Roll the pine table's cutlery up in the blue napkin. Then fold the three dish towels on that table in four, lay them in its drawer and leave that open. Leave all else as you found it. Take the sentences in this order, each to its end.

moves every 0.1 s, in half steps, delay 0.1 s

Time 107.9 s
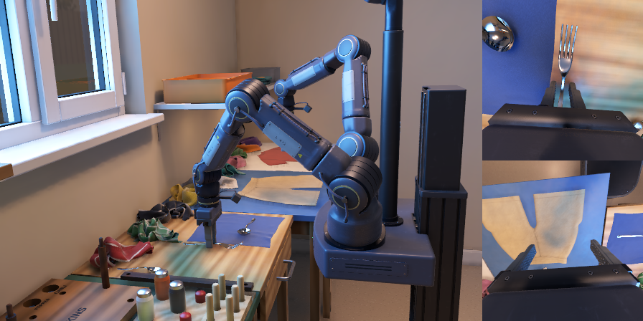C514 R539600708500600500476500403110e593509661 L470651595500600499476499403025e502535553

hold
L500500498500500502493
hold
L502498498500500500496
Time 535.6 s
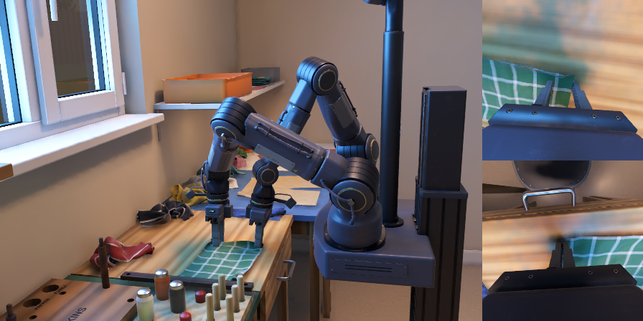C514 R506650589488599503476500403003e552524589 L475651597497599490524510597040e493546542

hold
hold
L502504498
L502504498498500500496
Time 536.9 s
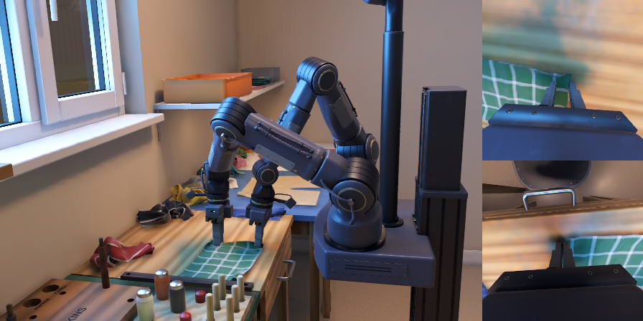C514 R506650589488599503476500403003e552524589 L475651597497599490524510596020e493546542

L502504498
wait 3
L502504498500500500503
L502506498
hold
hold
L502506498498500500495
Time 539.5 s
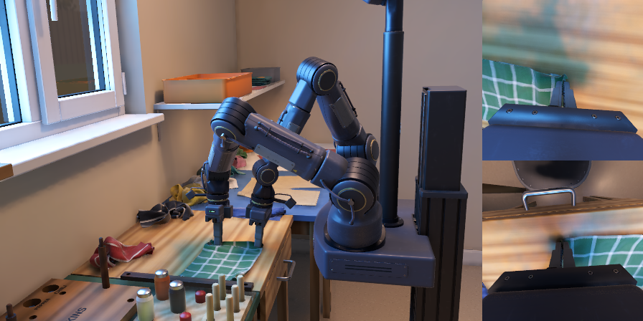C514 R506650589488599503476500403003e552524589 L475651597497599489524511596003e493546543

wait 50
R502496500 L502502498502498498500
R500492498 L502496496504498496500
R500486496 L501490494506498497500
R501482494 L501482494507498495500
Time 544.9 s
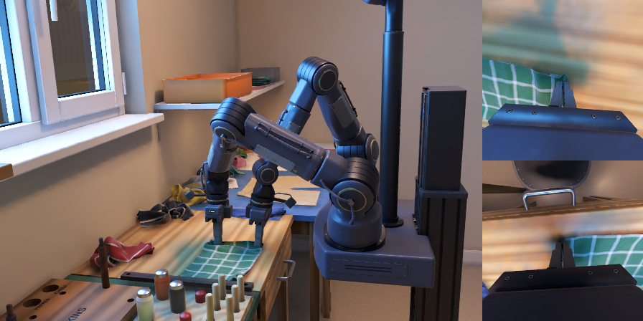C514 R506649588488599503475500403003e553523590 L475651596499600491524509597002e493546540

R501482494 L500476496507496495500
R500484496 L500478496509496495500
R500486496 L500482496506498497500
R500490496 L500488498504498496500
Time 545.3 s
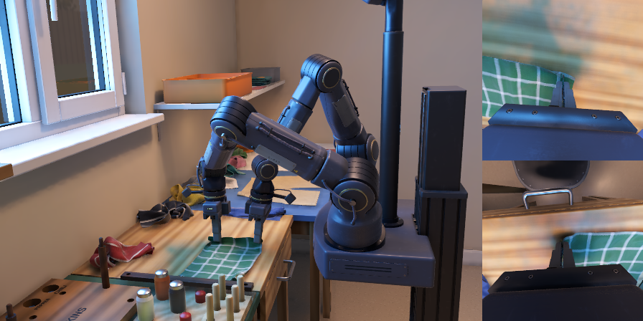C514 R505646587488599503476500403003e556522590 L475647595502600497521503598002e493544535

L502494500
hold
L502498500
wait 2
R502502502 L502502502500502502500
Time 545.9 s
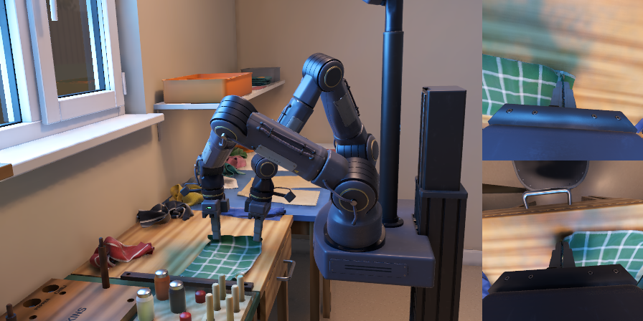C514 R505645587488599503476500403003e556521590 L474645595504600498521501598002e493544534

R504506504 L502504504
R503510506 L503508506498500504500
R503514506 L503510506498500504500
R503516506498500500500 L503510506500502504500
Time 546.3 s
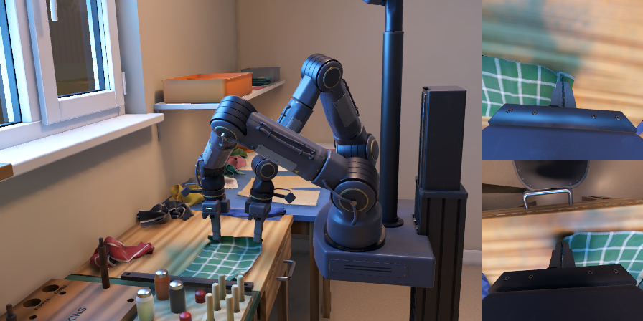C514 R505647588488599503476500403003e554522590 L475647596502600497521502598002e493545536

R503516506 L503510506500502504500
R504512504 L503508506498502504500
R504508502 L502506504
L502502502
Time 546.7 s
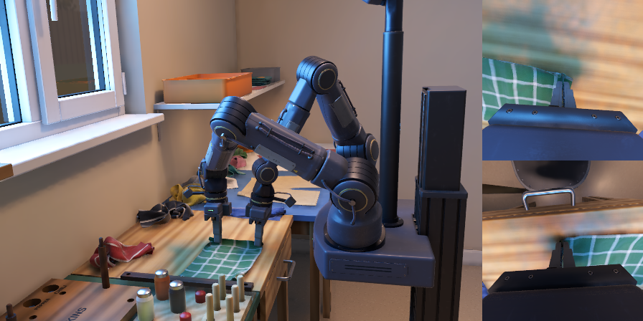C514 R506650589488599502476499403003e551523590 L475649597499600496523504597002e493545538

R502500502
hold
hold
L504500502500500502516
L504500504
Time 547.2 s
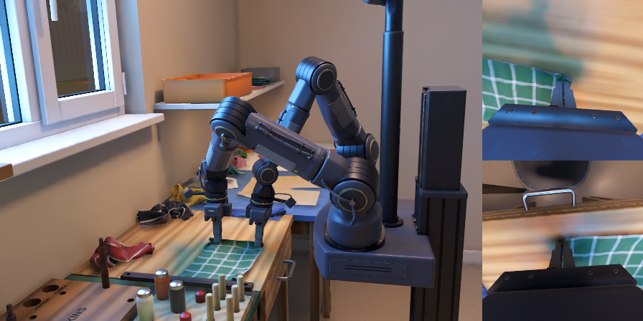C514 R506650589488599502476500403003e551523591 L475649597499600496523504597002e493545538

L504498504502500500500
L502498502
L502498500500500500500
hold
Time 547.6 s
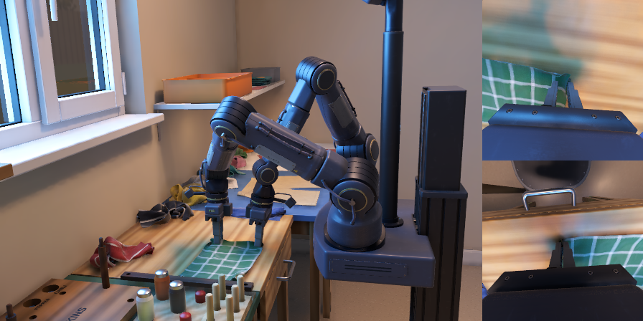C514 R506650589488599502476500403003e551523591 L475649598499600497523503597018e493545538

hold
L502500504
L503502508500502500500
L505502513
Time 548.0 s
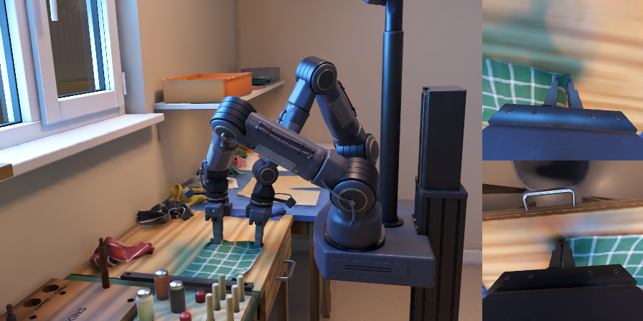C514 R506650589488599502476500403003e551523590 L475650598499600497523503597018e493545539

L504500515500502500512
L505496511
L504492504500502500520
L500488496
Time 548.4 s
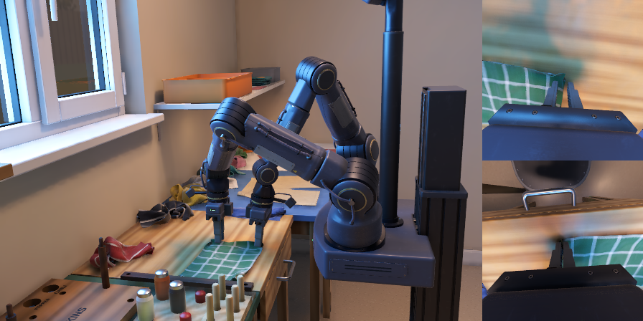C514 R506650589488599502476500403003e551523590 L476650601499600497524504597032e493546541

L499486492500500500504
L499488492
L501492492
hold
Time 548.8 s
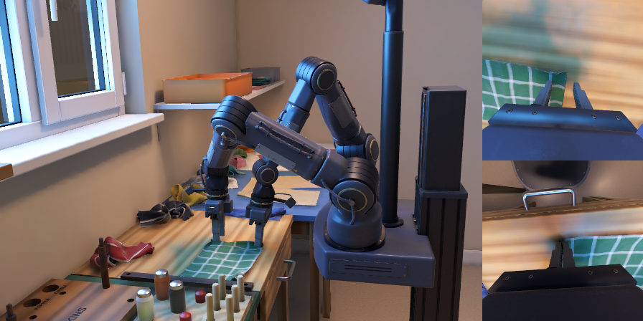C514 R506650589488599502476500403003e551523590 L476647599499600497525503597042e493544539

hold
hold
L502502498
L500504496502500500500
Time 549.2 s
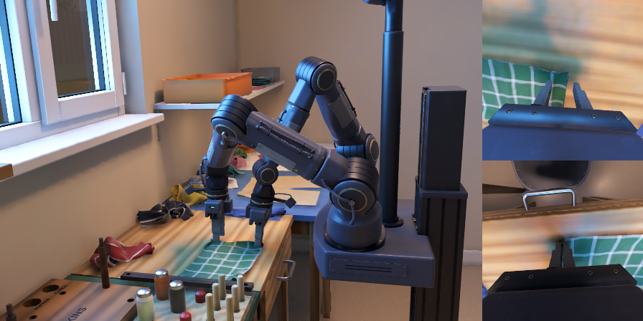C514 R506650589488599502476500403003e551523590 L476647599499600497525503597042e493544539

L501508494
L501510494
L501510492
L501510492
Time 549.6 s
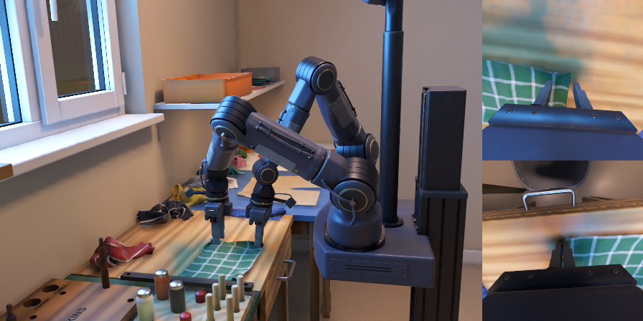C514 R506650589488599502476500403003e551523590 L475649597499600498525503597042e493545537

L501508494
L502506496
L502504496
hold
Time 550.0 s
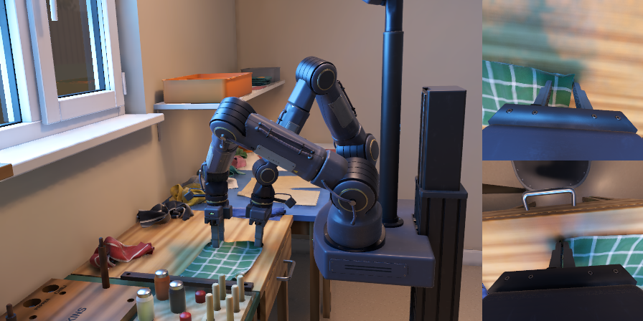C514 R506650589488599502476500403003e551523590 L475651596499600498525503597042e492546537

L502498500500500498500
hold
hold
hold
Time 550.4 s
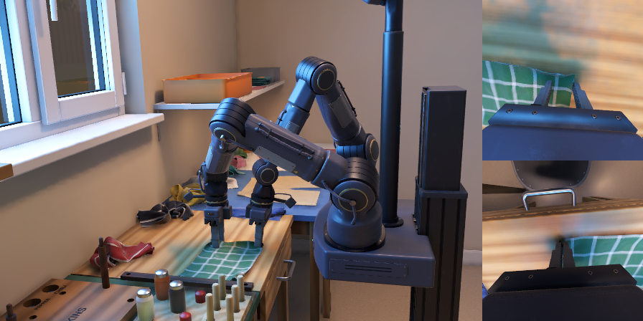C514 R506650589488599502476500403003e551523590 L475651596500600498525502597042e492546537

L502502500
L502506500
L502508500
L502510500500500500494
L500508498
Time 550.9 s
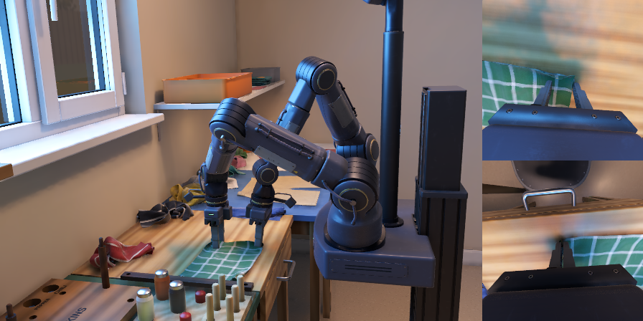C514 R506650589488599502476500403003e551523590 L475651596500600498525502597042e492546537

L500508496500500500490
L501506494
L501506494498500500497
L501506492
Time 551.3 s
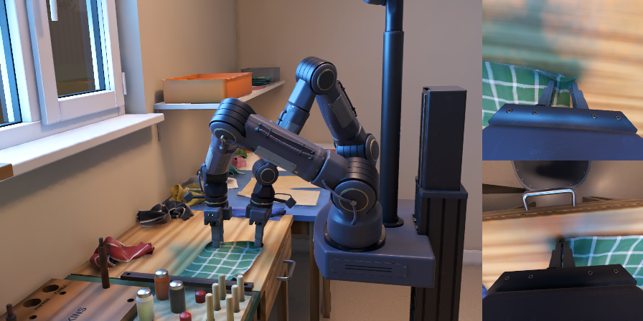C514 R506650589488599502476500403003e551524591 L475651596500600499525501597029e492546536

L501508492498500500495
L501506492
L501506492500500500497
hold
